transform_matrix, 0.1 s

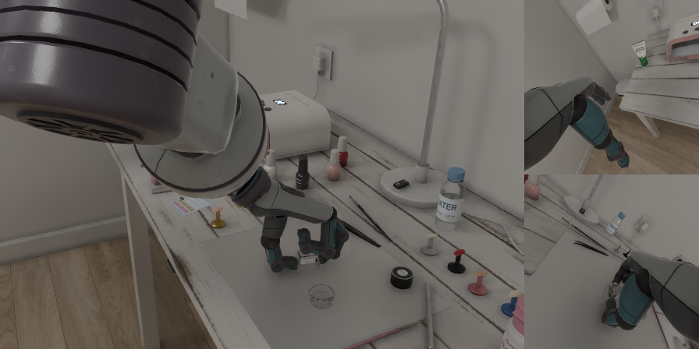R 550 -726 7, -4 -18 -98, 47 -87 14, 18, tips 25 31 133, 26 83 135, 8 56 79. L 818 -61 181, 0 0 -100, -100 0 0, 119, tips 21 13 152, 30 -130 154, 6 -130 154. Camera -145 -888 524, 85 30 -44, 33 -94 1
right matrix: 0.881 0.471 -0.038 0.550 0.458 -0.871 -0.180 -0.726 -0.118 0.142 -0.983 0.007; gripper: 0.018; thumb: 0.025 0.031 0.133; index: 0.026 0.083 0.135; middle: 0.008 0.056 0.079
left matrix: 0.000 -1.000 0.000 0.818 -1.000 0.000 0.000 -0.061 0.000 0.000 -1.000 0.181; gripper: 0.119; thumb: 0.021 0.013 0.152; index: 0.030 -0.130 0.154; middle: 0.006 -0.130 0.154

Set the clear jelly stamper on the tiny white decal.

right matrix: 0.881 0.471 -0.037 0.550 0.458 -0.870 -0.181 -0.726 -0.118 0.142 -0.983 0.007; gripper: 0.014; thumb: 0.025 0.033 0.133; index: 0.026 0.081 0.135; middle: 0.008 0.055 0.080
left matrix: 0.001 -1.000 0.000 0.819 -1.000 -0.001 0.001 -0.061 -0.001 0.000 -1.000 0.180
